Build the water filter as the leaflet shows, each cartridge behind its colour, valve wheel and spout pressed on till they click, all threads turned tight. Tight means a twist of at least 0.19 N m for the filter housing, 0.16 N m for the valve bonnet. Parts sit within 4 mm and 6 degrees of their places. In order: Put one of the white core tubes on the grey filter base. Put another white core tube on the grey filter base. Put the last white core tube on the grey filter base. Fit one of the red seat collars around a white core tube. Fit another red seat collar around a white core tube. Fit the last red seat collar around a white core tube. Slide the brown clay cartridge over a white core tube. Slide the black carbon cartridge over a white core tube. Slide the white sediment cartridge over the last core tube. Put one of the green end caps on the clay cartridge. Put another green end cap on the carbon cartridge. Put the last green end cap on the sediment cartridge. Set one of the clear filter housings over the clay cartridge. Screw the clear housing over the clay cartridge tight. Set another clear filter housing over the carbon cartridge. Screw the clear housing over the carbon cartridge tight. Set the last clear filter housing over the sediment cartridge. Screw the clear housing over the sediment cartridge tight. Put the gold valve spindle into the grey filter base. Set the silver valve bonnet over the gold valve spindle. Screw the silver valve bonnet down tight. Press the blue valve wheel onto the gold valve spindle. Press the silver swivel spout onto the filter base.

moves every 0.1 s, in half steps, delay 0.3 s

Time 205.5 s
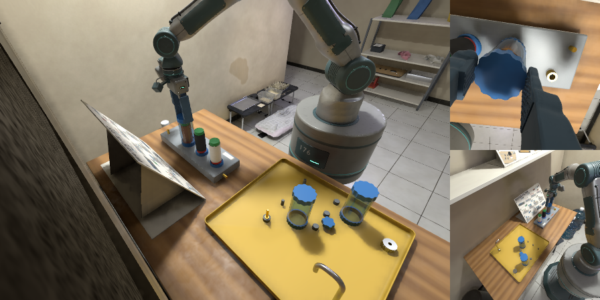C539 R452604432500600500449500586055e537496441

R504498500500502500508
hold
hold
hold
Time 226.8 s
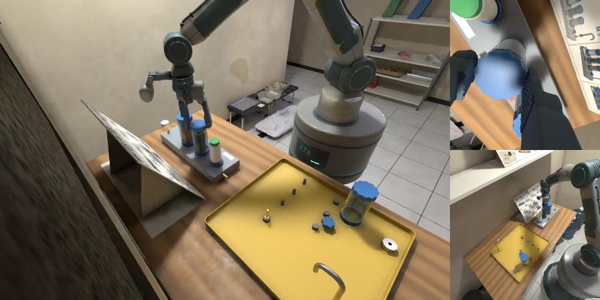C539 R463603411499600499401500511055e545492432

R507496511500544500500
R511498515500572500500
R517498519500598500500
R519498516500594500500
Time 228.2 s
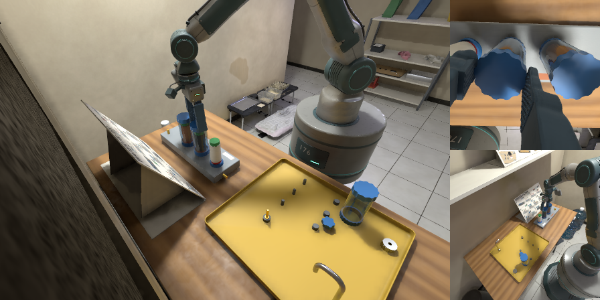C539 R466603417500600500454500589055e547489435

R503496499500500500510
R502494501500496500508
R496494500498474499500
R490496497500448500500
R487500487500416500500
R486498476500392500500
R487496471500382500500
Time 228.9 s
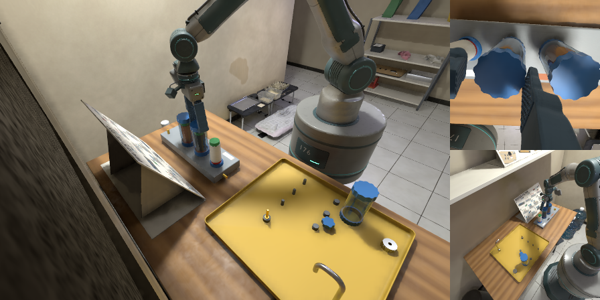C539 R466602417500600499444501583063e546490435

R494498469500380500500
R502498468498380501500
R509496469498380500500
R516496472498380502500
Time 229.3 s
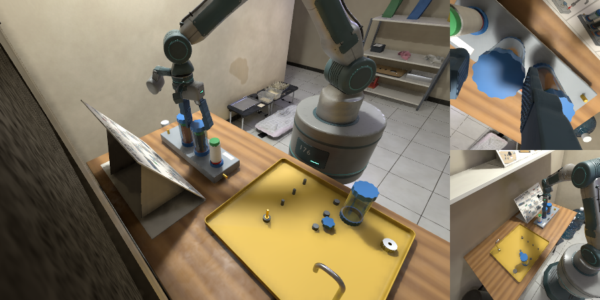C539 R462602412501600500402501520063e544492432

R520496475499380502500
R526496478500380500500
R531498483500380500500
R535498492499380498500
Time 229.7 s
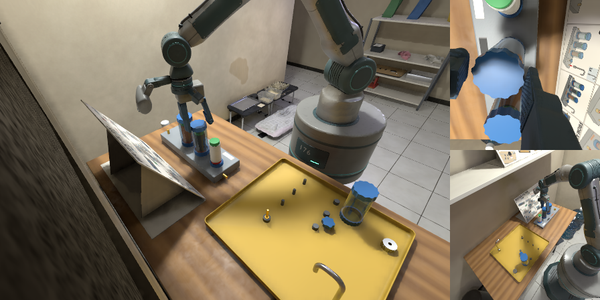C539 R464602406500600500422500438063e545492429

R535498498499380498500
R533496506500380498500
R533498511500380500500
R530496518500380500500
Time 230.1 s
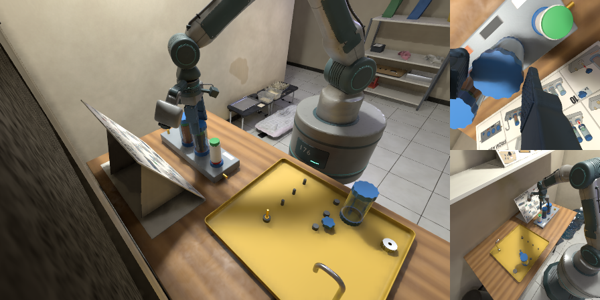C539 R470602403500600500497500400063e549489429

R525496524500380500500
R518498528501380499500
R512498531502380499500
R507498532501380497500
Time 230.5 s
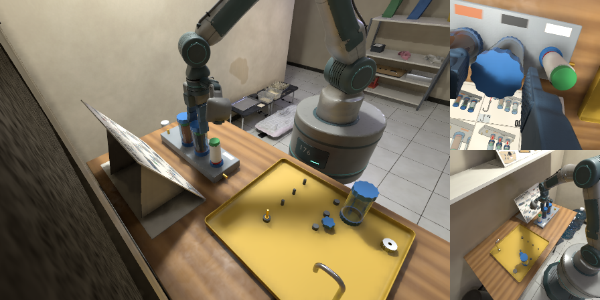C539 R476602406499600500575500434063e554486431

R499496533500380500500
R491498530500378500500
R484498527502378501500
R480498521502380501500
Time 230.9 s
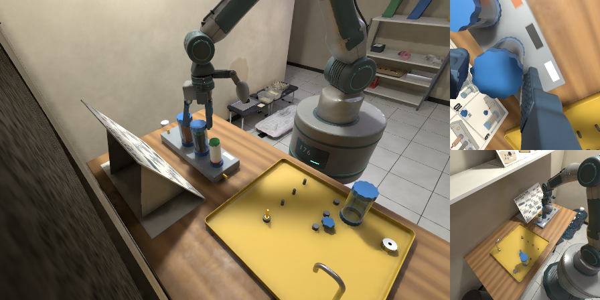C539 R478602412500600499599500515063e555485434

R477496517502384501500
R480498510501404502500
R485498505500428500500
R494498502500460500500
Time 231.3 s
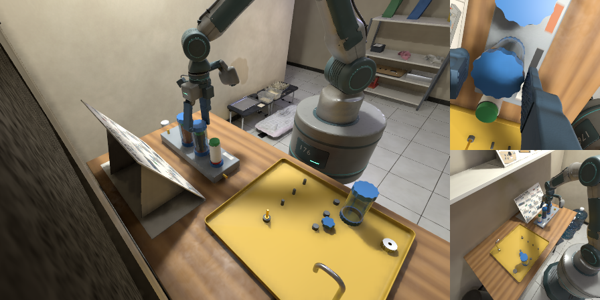C539 R474602417500600499552501586063e552486436

hold
hold
hold
R502496496502500502482
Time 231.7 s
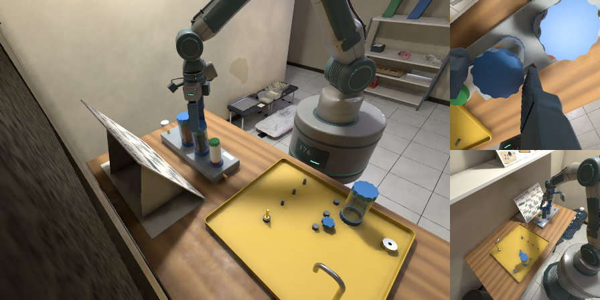C539 R470602418501600499510501600063e550487436

R501496494
R501496494
R504498498500506500500
R508498499500526500500
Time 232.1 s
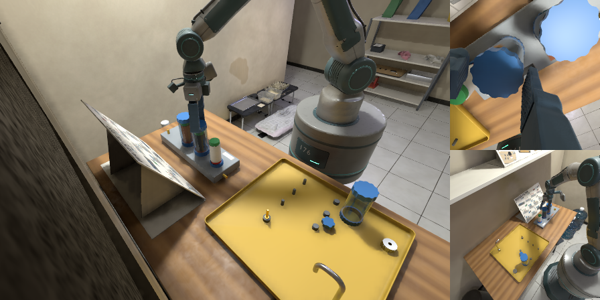C539 R470602418500600500510500600062e550487435

R514498499500552500500
R521498492500584500500
R526498488500608500500
R524498482500618500500
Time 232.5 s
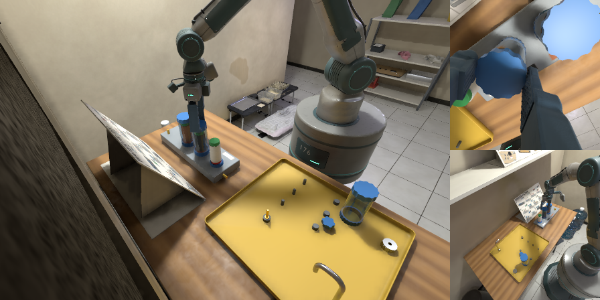C539 R471602417500600500522500598054e551487435

R521498478497620500500
R516498474497620500500
R510498471497620501500
R503498472498620501500
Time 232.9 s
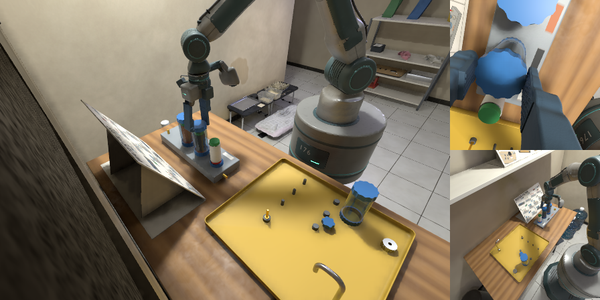C539 R475602415500600501584500555054e554485434

R497498472498620502500
R491498475496620503500
R486498478497620503500
R482498481498622504500
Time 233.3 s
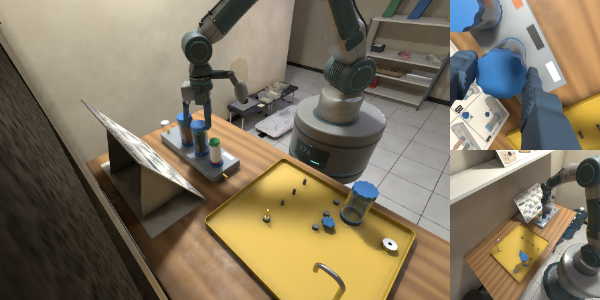C539 R476602409501600501596499471054e553486431

R478498485500622503500
R477498492501620503500
R475498499501620504500
R476498504502622504500
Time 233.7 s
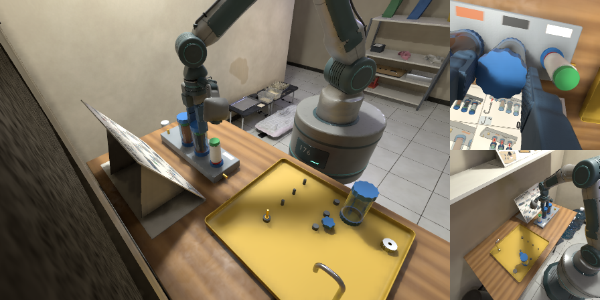C539 R473603404502600500539499408054e549489430

R477498509503616504500
R485498510503588501500
R494498509501560502500
R495498507501544502500
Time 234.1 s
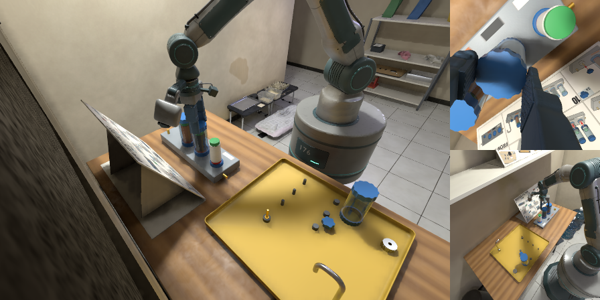C539 R467603405501600499454499411054e546491430

R497498506501540501500
R498498506502540501500
R497498508502546501500
R498498515502572501500
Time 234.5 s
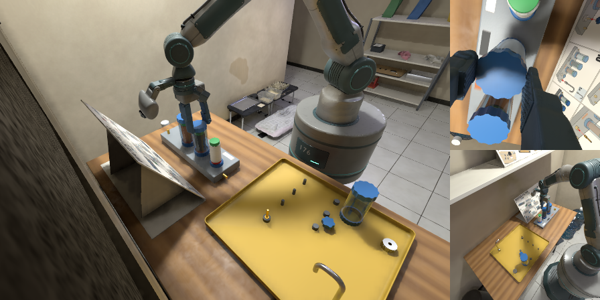C539 R464603406501600498421499439054e545492430

R497498523503602499500
R501498528503618499500
R507498527502620498500
R513498527502620498500
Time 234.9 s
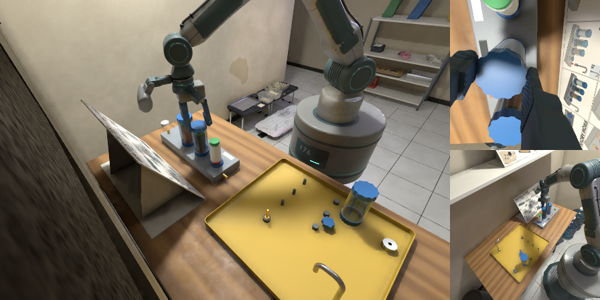C539 R463603409500600498402500478054e544492432

R518498523501618497500
R519498517502598499500
R517498509501572499500
R510498503501540498500
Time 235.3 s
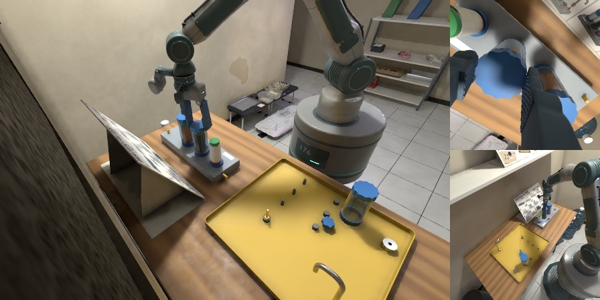C539 R464603415499600499421500561054e546490434

R506498501
hold
R503498499
R503498499501500498510
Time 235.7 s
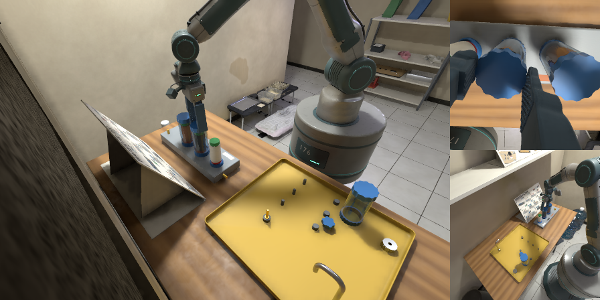C539 R467603417499600499455500589054e548489435

R502498501501500498509
R502498501501496498500
R496498500501478498500
R490498497501454498500
R487498490500426500500
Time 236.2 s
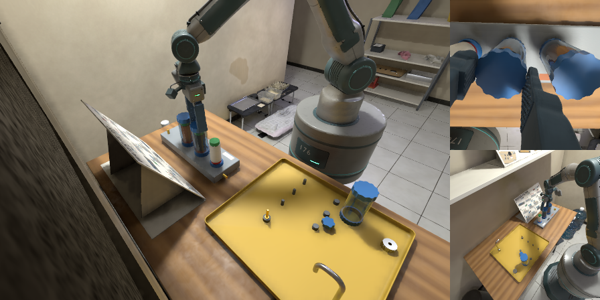C539 R466603417499600500454500589061e547489435

R486496482500406500500
R489496475500396500500
R494498473500394500500
R500498474498396501500
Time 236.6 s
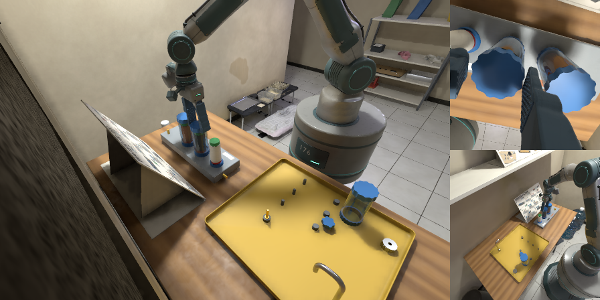C539 R464603416500600500423500564063e545491434

R502496473498396500500
R507496472498396500500
R513496474500394500500
R521498478499394502500
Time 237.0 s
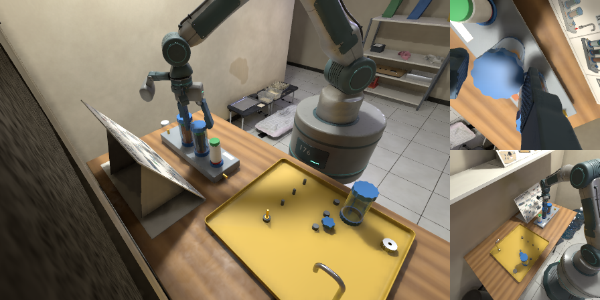C539 R462603410500600500400500494063e544493431

R523496481499398502500
R522496488499416499500
R517496492499438498500
R510500497500468500500
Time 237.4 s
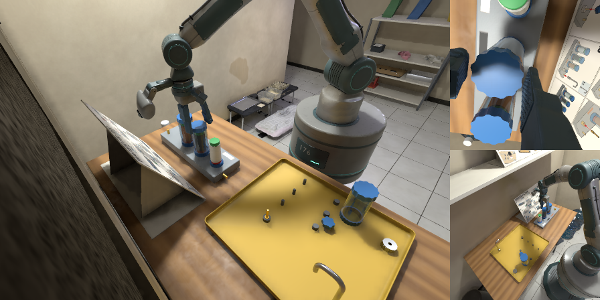C539 R465603405500600500433500426063e546491429

R506498498500490500500
hold
hold
R503498503500500500482
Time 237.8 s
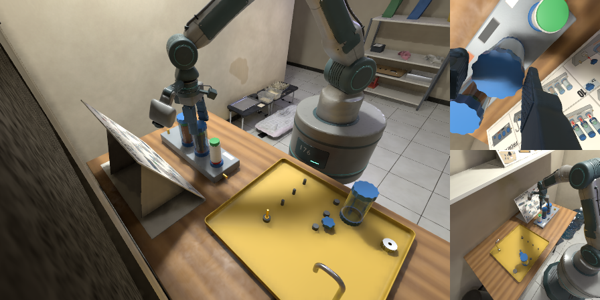C539 R467603404500600500465500406063e547491429

R505498507
hold
R503496501500504500500
R499496503498524501500
